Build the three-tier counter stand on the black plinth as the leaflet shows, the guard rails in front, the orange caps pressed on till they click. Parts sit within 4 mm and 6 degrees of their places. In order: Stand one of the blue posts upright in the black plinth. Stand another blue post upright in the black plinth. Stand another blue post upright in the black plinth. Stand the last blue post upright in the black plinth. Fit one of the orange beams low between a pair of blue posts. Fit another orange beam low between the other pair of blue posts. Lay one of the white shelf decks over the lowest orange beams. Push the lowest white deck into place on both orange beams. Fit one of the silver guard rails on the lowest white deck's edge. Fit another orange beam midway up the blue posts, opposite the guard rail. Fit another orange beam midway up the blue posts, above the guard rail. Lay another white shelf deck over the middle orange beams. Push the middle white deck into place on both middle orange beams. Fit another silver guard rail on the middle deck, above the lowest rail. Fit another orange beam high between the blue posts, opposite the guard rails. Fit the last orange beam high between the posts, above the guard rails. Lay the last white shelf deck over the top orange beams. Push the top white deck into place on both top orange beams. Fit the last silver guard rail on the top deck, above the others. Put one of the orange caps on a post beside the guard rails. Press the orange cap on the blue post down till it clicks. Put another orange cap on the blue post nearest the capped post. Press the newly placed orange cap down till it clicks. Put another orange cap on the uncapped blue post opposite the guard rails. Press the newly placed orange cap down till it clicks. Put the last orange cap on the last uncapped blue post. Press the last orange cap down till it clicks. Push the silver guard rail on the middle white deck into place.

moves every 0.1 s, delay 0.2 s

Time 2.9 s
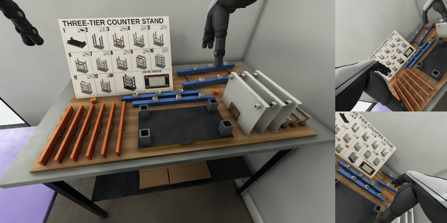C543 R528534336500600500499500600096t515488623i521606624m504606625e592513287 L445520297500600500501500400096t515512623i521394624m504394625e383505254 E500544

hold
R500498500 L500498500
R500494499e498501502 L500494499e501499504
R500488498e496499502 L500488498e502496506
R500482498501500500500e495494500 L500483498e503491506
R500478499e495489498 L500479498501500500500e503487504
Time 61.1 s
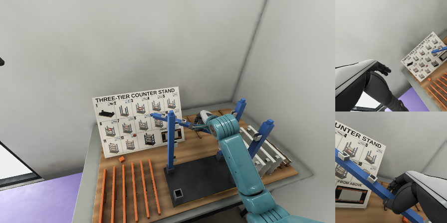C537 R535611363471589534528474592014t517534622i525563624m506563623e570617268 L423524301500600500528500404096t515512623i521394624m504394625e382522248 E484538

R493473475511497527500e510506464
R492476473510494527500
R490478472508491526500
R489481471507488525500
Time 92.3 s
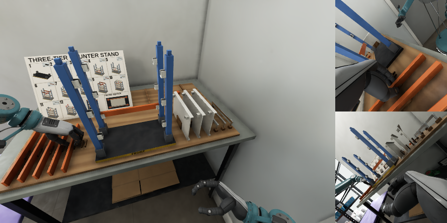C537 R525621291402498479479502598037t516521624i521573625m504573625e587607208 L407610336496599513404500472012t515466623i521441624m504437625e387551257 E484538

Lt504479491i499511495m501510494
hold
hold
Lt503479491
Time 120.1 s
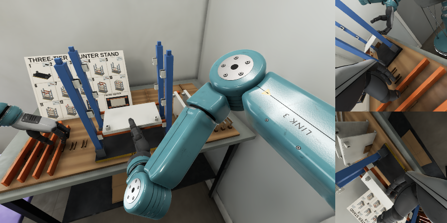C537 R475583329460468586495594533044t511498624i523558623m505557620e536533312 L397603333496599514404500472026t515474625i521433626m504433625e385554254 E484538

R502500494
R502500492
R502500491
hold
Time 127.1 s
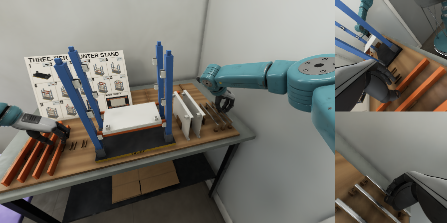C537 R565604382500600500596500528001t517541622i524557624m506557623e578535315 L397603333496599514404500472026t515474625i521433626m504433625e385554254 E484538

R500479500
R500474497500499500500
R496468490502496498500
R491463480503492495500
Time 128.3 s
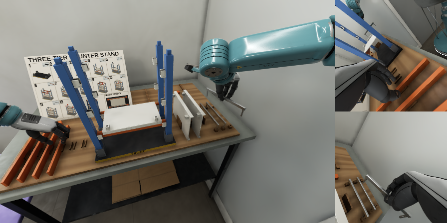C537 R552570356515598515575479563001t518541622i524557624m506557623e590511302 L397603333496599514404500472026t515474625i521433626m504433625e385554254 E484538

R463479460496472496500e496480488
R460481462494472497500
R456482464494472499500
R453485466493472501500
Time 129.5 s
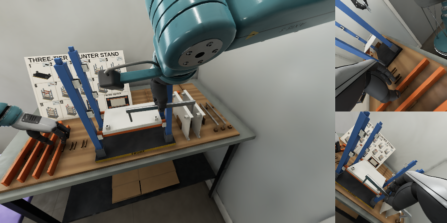C537 R494552318500599510478490597001t518541622i524557624m506557623e572497299 L398603333496599514404500472026t515474625i521433626m504433625e385554254 E484538

R466527532499494502500
R476525532499496502500
R486519525499497502500
R493513517
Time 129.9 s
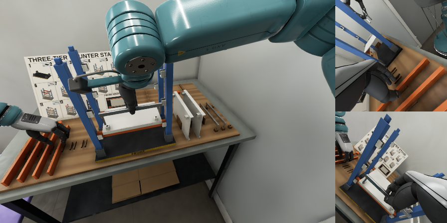C537 R476561327497600506467493594001t518541622i524557624m506557623e559505306 L398603333496599514404500472026t515474625i521433626m504433625e385554254 E484538

R497507508
hold
hold
hold
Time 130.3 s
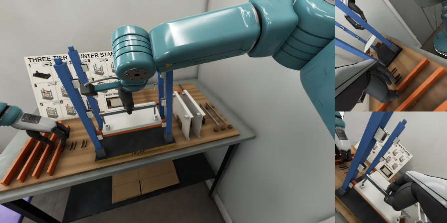C537 R471567334495600505464494593001t518541622i524557624m506557623e556510308 L397603333496599514404500472026t515474625i521433626m504433625e385554254 E484538

R501502501499501499500
R501503501498502498500
R501504501498503498500
R501505500498503498500
R501505500
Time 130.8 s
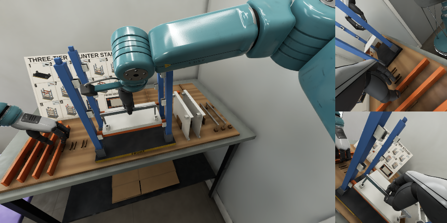C537 R472568335497600503466496594001t518541622i524557624m506557623e555510309 L397603333496599514404500472026t515474625i521433626m504433625e385554254 E484538

R500504501
R500504501
R500505500
R500506499
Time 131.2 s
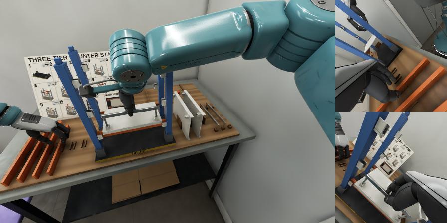C537 R472570335498600502468498595001t518541622i524557624m506557623e554511309 L398603333496599514404500472026t515474625i521433626m504433625e385554254 E484538

R500505499
R499505498
R499504498
hold
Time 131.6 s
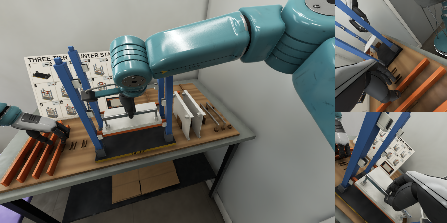C537 R472572335498600502468498595001t518541622i524557624m506557623e554512309 L398603333496599514404500472026t515474625i521433626m504433625e385554254 E484538

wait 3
Rt501517492i498491496m500492496
Rt500506498i499497499m500497499
Rt500499500i500501500m500501500
Rt500499500i500501500
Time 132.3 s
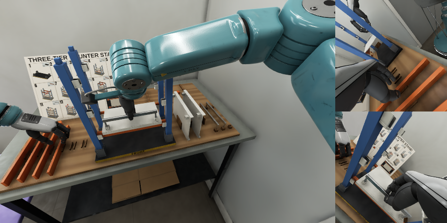C537 R472573334498600502468498595001t518541622i524557624m506557623e553512309 L397603333496599514404500472026t515474625i521433626m504433625e385554254 E484538

R500501500t500499500i501502500m500502500
Rt500498500i501502500m500502500
Rt499492500i500506500m500507500
Rt498489501i498508501m499508501
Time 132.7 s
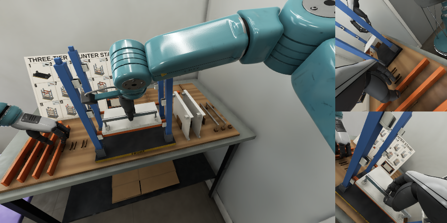C537 R472573334498600502468497595006t518538623i525559624m506559623e553512310 L397603333496599514404500472026t515474625i521433626m504433625e385554254 E484538

hold
Rt498494502i497503501m498503502
Rt499497501i498501500m499502501
Ri499501500
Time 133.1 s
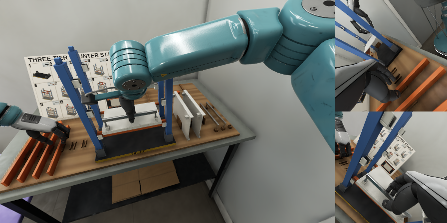C537 R472573334498600502468498595023t516529623i523567625m506566624e553512310 L397603333496599514404500472026t515474625i521433626m504433625e385554254 E484538

R500499500
R500493500
R500486500e500490495
R500477500
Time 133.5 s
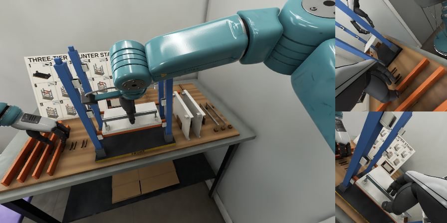C537 R472573334498600502468498595027t516526624i522568625m505568625e554512309 L397603333496599514404500472026t515474625i521433626m504433625e385554254 E484538

R500469499499501501500
R503461496499505503500
R507457491498508504500
R516463481497513506500
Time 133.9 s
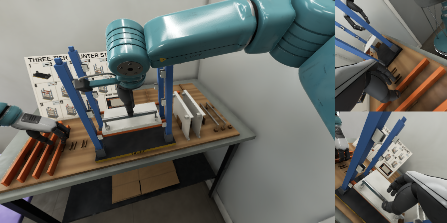C537 R472564334497600501468498595027t516526624i522568625m505568625e554508307 L397603333496599514404500472026t515474625i521433626m504433625e385554254 E484538

R526475473496518508500
R539491473496523510500
R548504480495526509500
R554513494495528507500e538499493
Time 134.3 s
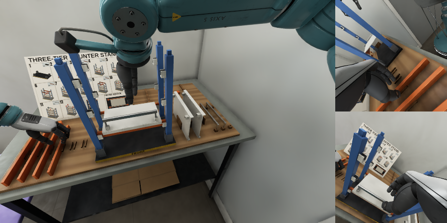C537 R478549327489599499486500599027t516526624i522568625m505568625e561501303 L398603333496599514404500472026t515474625i521433626m504433625e385554254 E484538

R556516509496529505500e537504494
R554515523495529503500e533509497
R550513535493529502500
R545511543491528502500
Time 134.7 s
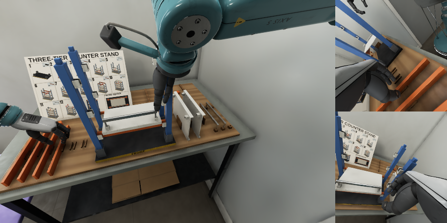C537 R502553325476597501530507595027t516526624i522568625m505568625e580501300 L398603333496599514404500472026t515474625i521433626m504433625e385554254 E484538

R540511548490527503500
R535511552488526504500
R531512554487525505500
R526516555487524505500
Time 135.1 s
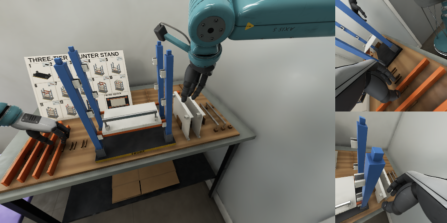C537 R518557340472596499561519577027t516526624i522568625m505568625e586507301 L397603333496599514404500472026t515474625i521433626m504433625e385554254 E484538

R520522554487523505500
R511529544488520505500
R502534531490516504500
R497529516493511502500
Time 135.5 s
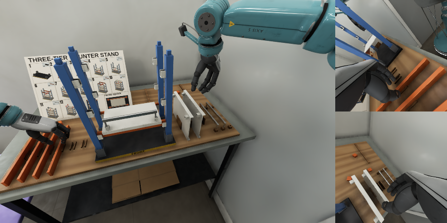C537 R529564363463592491581537545027t516526624i522568625m505568625e581515308 L397603333496599514404500472026t515474625i521433626m504433625e385554254 E484538

R495520505496507501500
R497509501
hold
hold
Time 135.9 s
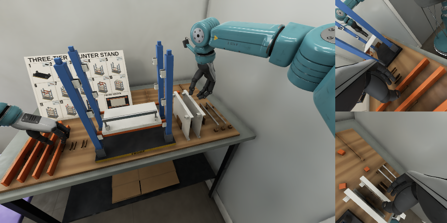C537 R529575371457589487586545525027t516526624i522568625m505568625e572523313 L397603333496599514404500472026t515474625i521433626m504433625e385554254 E484538

hold
L500506500t500497500i500501500
L500513500t500491498i499505499m500502499
L499516500t500497500i500503500m500502500
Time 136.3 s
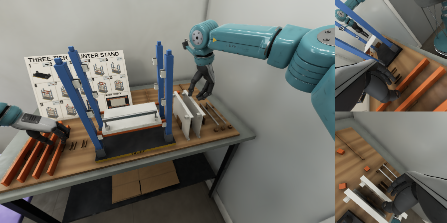C537 R529576371457589487586545524027t516526624i522568625m505568625e572523313 L397603333496599514404500472026t515474625i521433626m504433625e385554254 E484538

L499514500t500495499i500504499m500502500
L500509500t501488497i500508498m500504499
Lt500499500i500501500m499500500
Lt500505501i500497501m500500501
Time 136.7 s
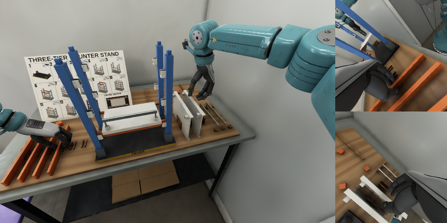C537 R529576371457589487586545524027t516526624i522568625m505568625e572523313 L397610333496599514404500472013t515465623i521439624m504436625e385557254 E484538

Lt499509502
Lt501493501i500506500m500506501
Lt503480493i500512496m500511495
Lt504477491i500512496m500511495
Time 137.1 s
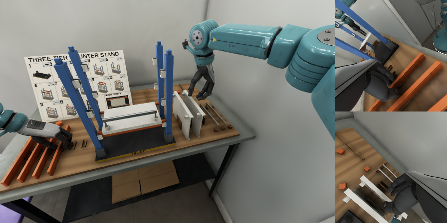C537 R529576371457589487586545525027t516526624i522568625m505568625e572523313 L397610333496599514404500472018t515470624i521437625m504436626e385557254 E484538

Lt501493498i500512495m501511494
Lt504479490m501511494
hold
Li499511495m500511494
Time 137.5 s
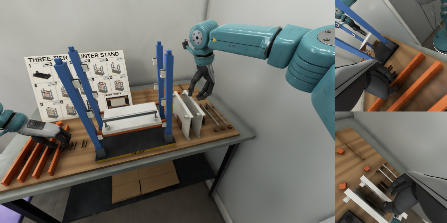C537 R529576371457589487586545524027t516526624i522568625m505568625e572523313 L397610333496599514404500472003t517462624i522444624m505444623e385557254 E484538

hold
Li499510496
hold
hold
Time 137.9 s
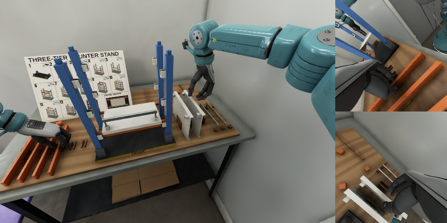C537 R529576371457589487586545524027t516526624i522568625m505568625e572523313 L397609333496599514404500472002t518462623i524444624m504444623e385557254 E484538

L499494499
L500487499
L500479499
L503476498e496487497
L511476491e490487489
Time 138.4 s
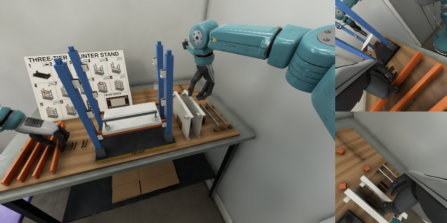C537 R529576371457589487586545525027t516526624i522568625m505568625e572523313 L397606333496599514404500472002t519461623i524444624m504445622e385556254 E484538

L520477481500499499500e483490478
Re500497499 L529476472498495498500
L536473467495491497500
L540471466494487496500
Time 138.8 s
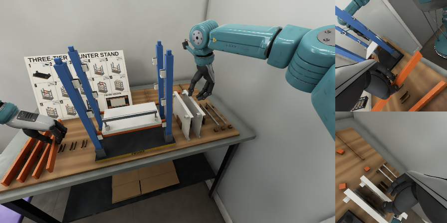C537 R529576371457589487586545524027t516526624i522568625m505568625e572523313 L403596327496599513404500471002t519461623i524443624m504446622e381551249 E484538

R500501500 L541471467493485495500
L542469470492483494500
L543467474490482494500
L544466478490480495500
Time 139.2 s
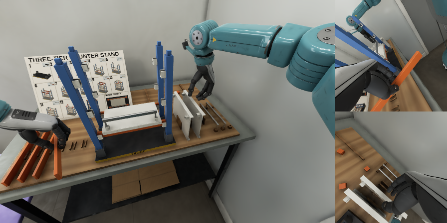C537 R529576371457589487586545524027t516526624i522568625m505568625e572522313 L420584313500600504412502453002t519461623i524443624m504446622e375547237 E484538

L546465483491479495500e504478507
L548465489493479497500e508474514
L550466495495480499500e515472524
L552469501499480502500e523467531
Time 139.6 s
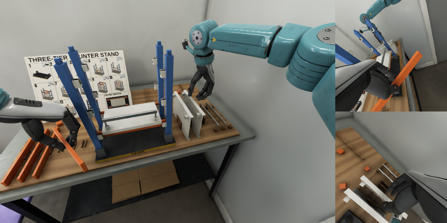C537 R529576371457589487586545524027t516526624i522568625m505568625e572522313 L439569304507599493429500429002t519461623i524443624m504446622e374539237 E484538

L554472507503479505500e531462536
L555476514506480507500e542459539
L554481519508481508500e552458538
L547487523509482508500
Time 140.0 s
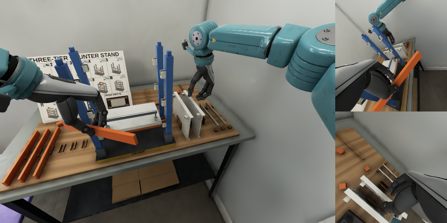C537 R529576372457589487586545525027t516526624i522568625m505568625e572522313 L461557306504600495453497412002t519461623i524443624m504446622e384526249 E484538

L537491525509485507500
L518495526507490505500
L501498526504493503500
L489500528502495501500
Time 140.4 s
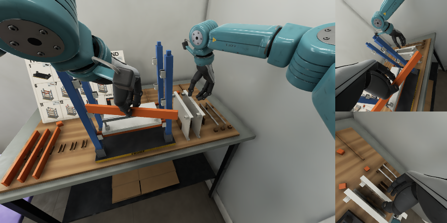C537 R529576372457589487586545525027t516526624i522568625m505568625e571522313 L479552316492599506475504403002t519461623i524443624m504446622e405511264 E484538

L483500530501496500500
L480500530500495500500
L477500528500494500500e499503501
L478500526500492500500
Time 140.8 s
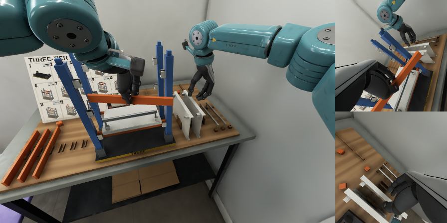C537 R529576371457589487586545525027t516526624i522568625m505568625e572522313 L473551330489599508483506402002t519461623i524443624m504446622e410512267 E484538

L481499525501491500500
L488500523501491500500
L493501521500491500500
L499503523500488500500
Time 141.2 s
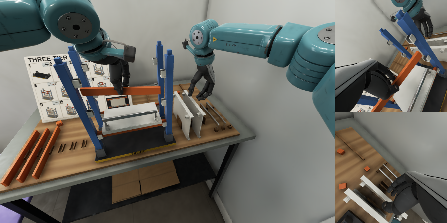C537 R529576371457589487586545525027t516526624i522568625m505568625e572522313 L466551339489599507494506400002t519461623i524443624m504446622e411513268 E484538

L502504526500485500500
L503504522501487500500
L503503515501491500500
L502502508
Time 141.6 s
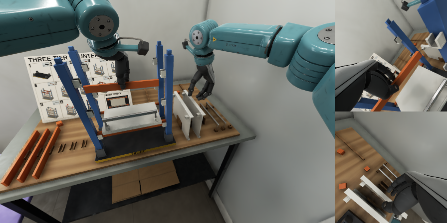C537 R529576371457589487586545525027t516526624i522568625m505568625e572522313 L465553349488599504512505401002t519461623i524443624m504446622e419514272 E484538

hold
L500500500
hold
L500499500
